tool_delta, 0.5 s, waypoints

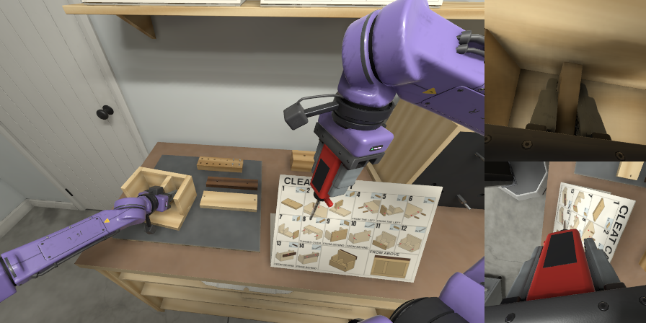R 158 262 236, 1 100 0, -26 0 97, 46. L -276 597 460, 19 60 78, -97 1 23, 22. Base. Head -15 43. Camera 655, 0 68 73, 100 0 0

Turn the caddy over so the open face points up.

R500498499500500500490 L500500499499499502479 B500500500
